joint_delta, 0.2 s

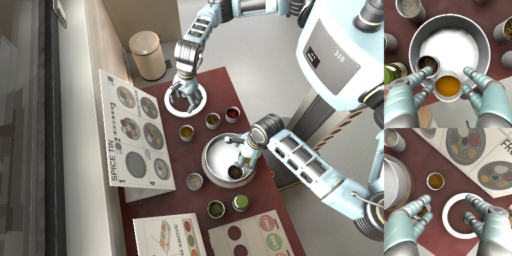R joints 72 35 -66 93 -109 90 -72, 552 -124 146, 20 14 -97, 56 -83 0, 61, tips 19 -38 131, 19 38 131, -19 39 131, -19 -38 131. L joints 91 49 -98 122 -102 76 -41, 426 127 99, 17 -8 -98, -43 -90 0, 54, tips 19 35 131, 19 -35 131, -19 -35 131, -19 35 131. Torso joints 716. Base. Camera 632 345 910, -8 -42 -90, -94 33 -7

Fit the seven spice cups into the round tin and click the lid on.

R501500501500501501500501t500500500i500500500m500499500r500500500 L477501470493462467502501t500499500i500500500m500506499r500494499 T499 B500500500
